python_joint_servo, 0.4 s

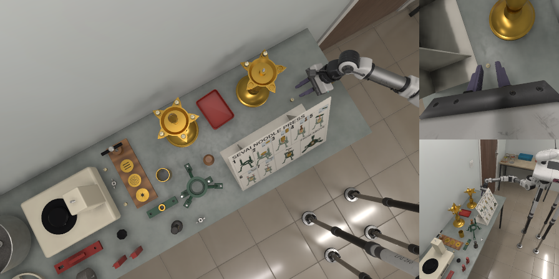R joints 40 76 -85 81 -81 70 -48, 839 123 882, 5 53 -85, 100 -9 0, 28. Torso joints 669. Base. Camera 729 599 2056, 9 -5 -99, -48 -88 0
arm.servo_j([0.701, 1.322, -1.482, 1.413, -1.422, 1.229, -0.845])
arm.gripper.move(0.028)
torso.move(0.669)
base.move(0.000, 0.000, 0.000)

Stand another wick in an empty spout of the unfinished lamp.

arm.servo_j([0.705, 1.286, -1.517, 1.417, -1.443, 1.210, -0.889])
